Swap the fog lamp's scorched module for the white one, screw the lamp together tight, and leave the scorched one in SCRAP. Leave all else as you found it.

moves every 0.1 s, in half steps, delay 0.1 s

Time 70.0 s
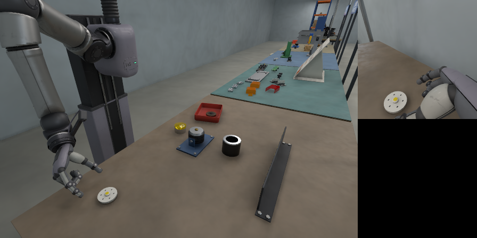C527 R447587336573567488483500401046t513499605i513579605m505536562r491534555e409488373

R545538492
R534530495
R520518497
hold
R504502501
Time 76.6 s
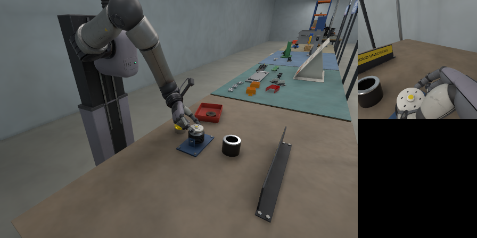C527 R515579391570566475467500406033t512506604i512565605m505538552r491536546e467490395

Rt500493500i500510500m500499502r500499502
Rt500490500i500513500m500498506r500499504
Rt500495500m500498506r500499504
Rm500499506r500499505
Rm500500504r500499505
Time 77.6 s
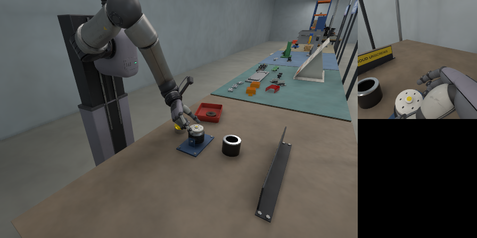C527 R514577392570567475466500406047t512498604i512579605m505537562r492534555e466488395

R430500588501508504500
R424520602501510504500
R424532608503512506500
R428534604503512506500
R438530591e552552559
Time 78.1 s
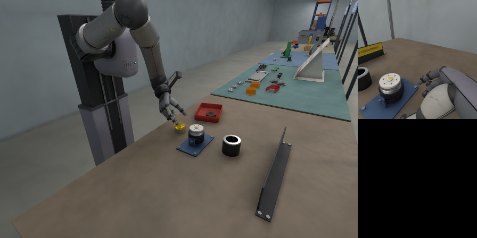C527 R499578410566569472460500408047t512499604i512579605m505537562r492534555e473493402

R454522567500506503500e542532557
R474512539
hold
hold
R499500501
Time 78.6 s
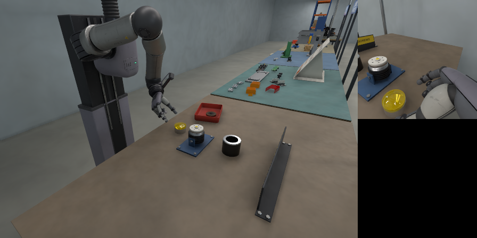C527 R492582421564570469457500410047t512499604i512579605m505537562r492534555e479497410

hold
Ri501501500
Rt500499500i502502500m500500503
Rt500496500i504505500m499504519
Rt500493500i505508500m499524537
Rt500493499i505505500m500544537
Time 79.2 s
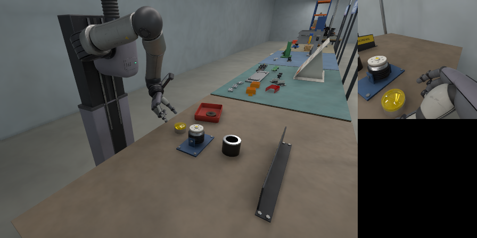C527 R492582421564570469457500410056t512494604i516585605m504541584r492534555e479497410

Rt500495499i504504499m501544522
Rm501531505
Rm501515500
hold
R503502500t500504501i500494501m500495500
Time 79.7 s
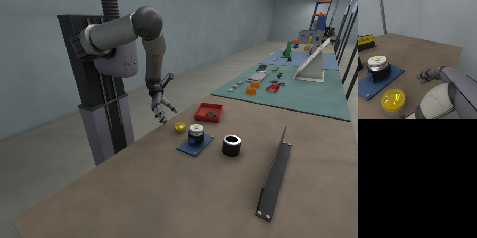C527 R492582421564570469457500410081t512489603i520589604m505589606r492534555e479497410

R516518493t500511501i500491501m500489500
R530536485t500508501i500492501
R541548479t500506500i500494500
R544548479t500502500i500498500m500499500
R537542481t500507501i500496501m500497500r500500499
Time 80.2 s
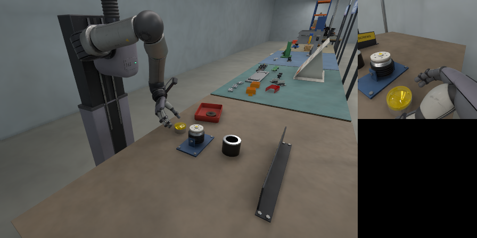C527 R497588418564570469457500410066t512500604i520578605m505578605r492534555e480501410

R528532486t500501500i500499500m500499500r500500501
R517520492r500500501
Ri500501500
Ri500501500
hold
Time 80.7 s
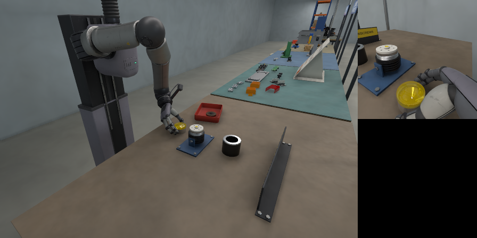C527 R501593416564570469457500410064t512501604i520577605m505577605r492534556e480504410

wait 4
R499498501
hold
hold
Rt500505500i500495500m500495500
hold
Rt500505500i500495500m500495500
Rt500505500i500495500m500495500
Rt500505500i500495500m500495500
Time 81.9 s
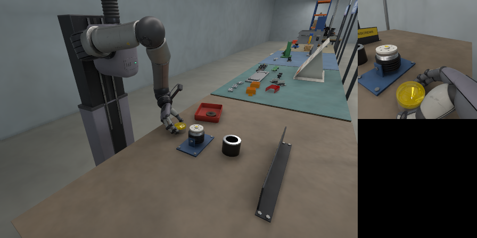C527 R501592416564570469457500410053t513506604i520572605m505572606r492534556e480504410

Rt500504500i500495500m500495500
Rt500504500i500495500m500495500
Rt500504500i500495500m500494500
Ri500499500m500499499r500500499
Rt501510499i500498499m500497498r500500498
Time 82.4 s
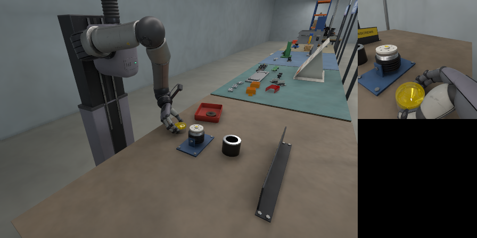C527 R501592416564570469457500410044t513509605i520566606m505566606r492534556e480504410

Rt501515498i500495499m500495498r500500497
Rt501515498m500493499
R499488501t501515498i499492499m500492499r500500498
R499472501r500500498
R500440500500498500500r500500498
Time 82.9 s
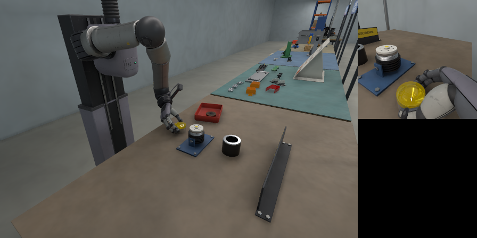C527 R501591416564570469457500410042t513511604i520566605m505566605r492534552e480503410

R500404500500496500500r500500498
R511384483500492500500
R529390452500492500500r500500498
R550418420500490500500
R565450395500490500500
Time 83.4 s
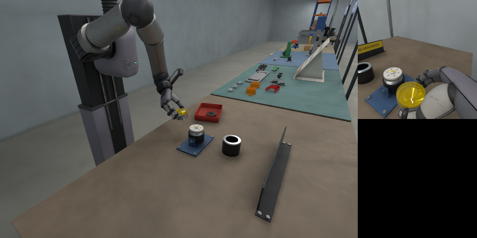C527 R504573410565571473461500408042t513511604i520566605m505566605r492534549e470485403

R568480392500490500500t500515498r500501498
R559506406500492500500
R542516434
R523514463
Rt501515498r500501499
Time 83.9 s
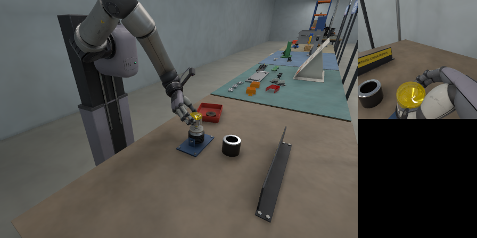C527 R515572393566571476466500406042t512511604i520566605m505566605r492535547e463483396

hold
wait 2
R499504501
R497508503
R497512503
R499512501
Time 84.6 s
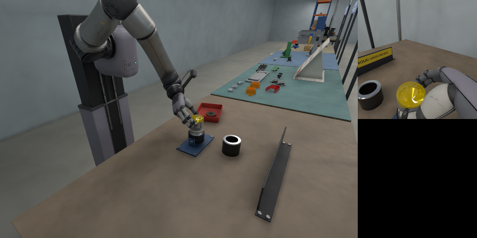C527 R515573392567571476466500406042t512511604i520566605m505566605r492536546e464484396

R500510503
R500508503
R500506503
R499504501
hold
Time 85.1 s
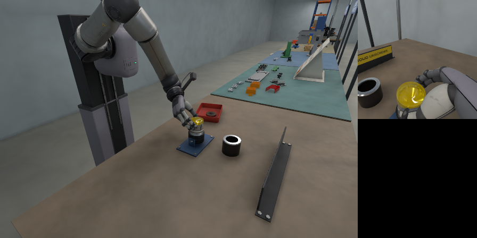C527 R515575393567571476466500406042t512511604i520566605m505566605r492536546e465486396

hold
hold
Rt501508499i500496500m500496499
Rt499500500i500499500m500499500
Rt500499500i500501500m500502500
Rt500498500i500503500m500503500
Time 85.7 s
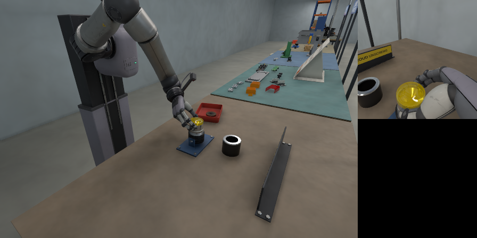C527 R515576392567571476466500406045t512509604i520567605m506567605r492536546e465486396

Rt500497500i500504500m500504500
Rt500493500i500508500m500508500r500499502
Rt500487500i500513500m500513500r500499504
Rr500498505
Rt500494500r500499505
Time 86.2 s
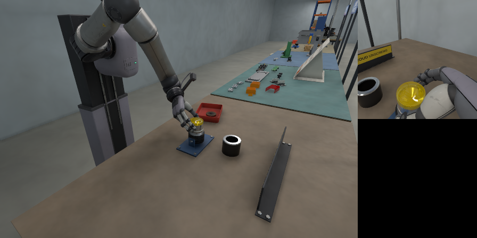C527 R515576392567571476466500406070t512497605i520580605m506580606r492534550e465486396

Ri500502500r500500505
R500490503
R497474503r500500502
R497454503499494504500
R497442503498488513500
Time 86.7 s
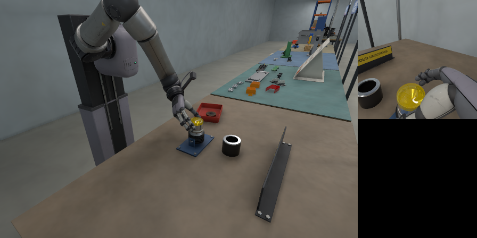C527 R515573393566571476466500406074t512496605i520582605m506582605r492534555e463484396

R509442497498478521500
R526450489498472530500
R541468482498468535500
R553484476497466537500
R558496477498464538500
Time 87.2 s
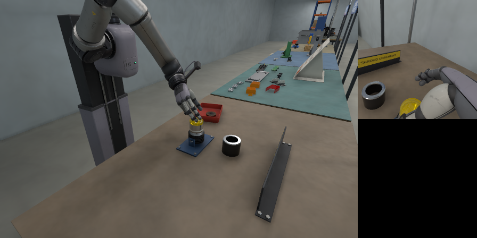C527 R519565390555582486484494401074t512496605i520582605m506582605r492534555e457475396

R561502477498464538500
R562506475498464538500
R561508477497464537500
R561508477497464537500
R561510477497464537500
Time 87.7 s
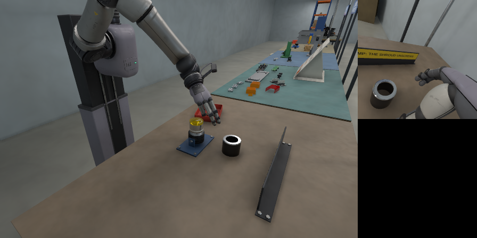C527 R531567386534594496510492401074t512496605i520582605m506582605r492534555e460477397

R561510477498464538500
R561512477498464538500
R558516479498464538500
R553522482498464535500
R540522486498470530500
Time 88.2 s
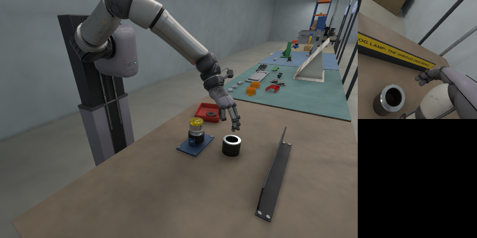C527 R542570381509600500535497406074t512496605i520582605m506582605r492534555e466485398

hold
R509506497
hold
hold
hold
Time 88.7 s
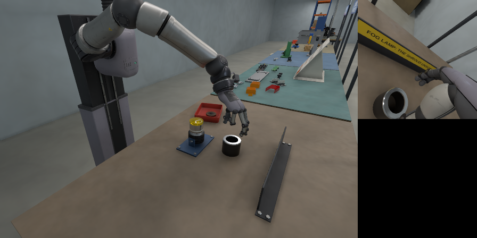C527 R545572380501600500543500410074t512496605i520582605m506582605r492534555e469489398

R500528503
R501554501
R500576503
R500576503499500501500
R500564503
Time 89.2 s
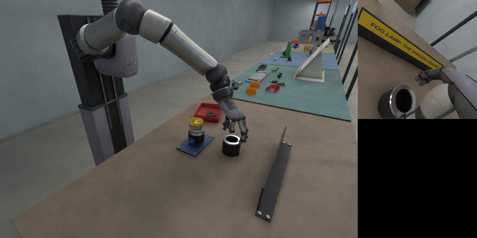C527 R545580380500600500543500410074t512496605i520582605m506582605r492534555e471493398

R500548503
R500530503
hold
hold
hold
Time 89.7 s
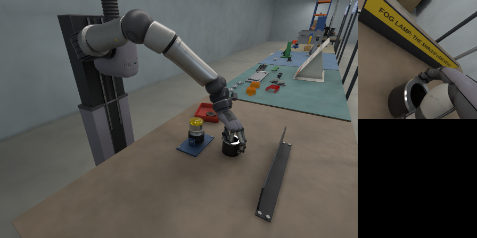C527 R545588380500600500543500410074t512496605i520582605m506582605r492534555e474500399

hold
Rt500504500i500496500m500496500
Ri500495500m500495500
R499496501t500504500i500495500m500495500
Rt500504500i500495500m500495500
Rt500504500i500495500m500495500
Rt500504500i500495500m500495500
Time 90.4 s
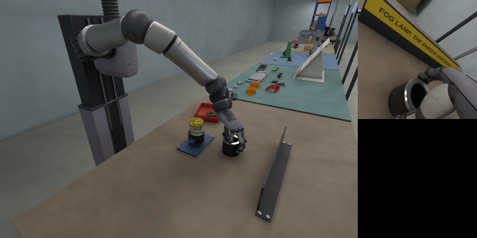C527 R545588380500600500543500410062t513501605i520576605m506576605r492534555e473500399

Rt500504500i500495500m500495500
Rt500501500i500495500m500495500
Ri500499500m500499500
Rt500512500i499496500m500496499r500500499
Rt501524498i499491499m500491498r500500497
Rt502531495i499487498m499487497
